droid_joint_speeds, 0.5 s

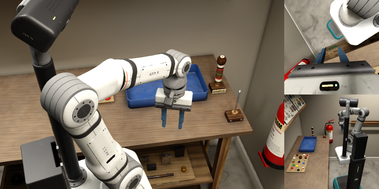R joints -25 -22 133 -5 75 -32, 267 73 335, -7 -13 -99, -85 53 -1, 42. Torso joints 551. Base. Camera -71 -582 1138, 25 69 -68, 93 -36 -2

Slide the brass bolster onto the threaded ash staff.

[-0.76, 0.25, -0.03, -0.06, -0.14, 0.09, 0.62, 0.000, 0.000, 0.000, 0.000]
